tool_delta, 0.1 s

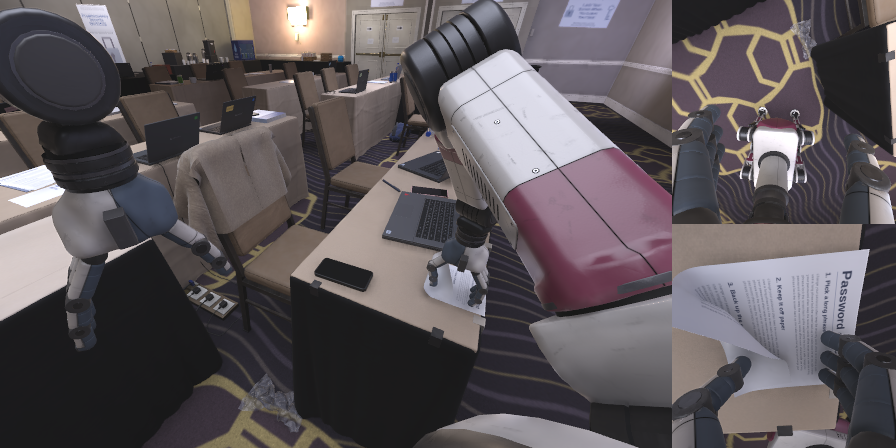R 288 502 474, 0 100 0, 89 0 -46, 75, tips 0 -45 144, 23 47 146, 0 47 146, -23 46 146. L -213 250 231, 0 100 0, 80 0 60, 126, tips 0 76 145, 23 -74 147, 0 -74 147, -23 -74 147. Camera 520, 0 55 83, 100 0 0

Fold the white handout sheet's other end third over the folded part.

R500496504502500500510t500495500i500502500m500505500r500494501 L501500501500500500500
